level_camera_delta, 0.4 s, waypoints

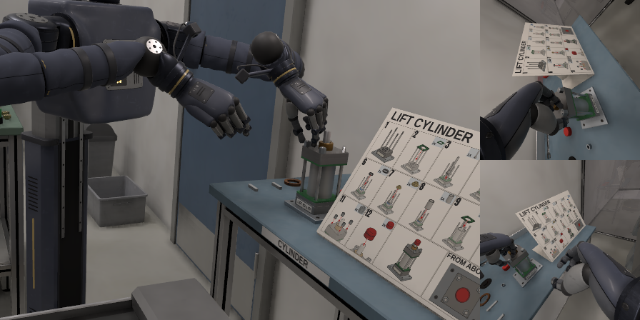R 16 222 1054, 48 71 52, 74 0 -68, 11, tips 15 28 124, 15 65 125, 6 43 74, -10 40 66, -21 39 59. L 175 261 1192, 25 94 22, -67 0 74, 8, tips 15 -30 124, 15 -64 126, 7 -43 73, -10 -40 63, -22 -39 58. Base. Camera 427, 2 26 97, 100 -9 0

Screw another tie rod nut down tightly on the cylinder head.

R500500500500500500501t500500500i500500500m500500500l499500500 L500500501501500500497t500497501i500505500m500500500r500500503l501500502 B500500500
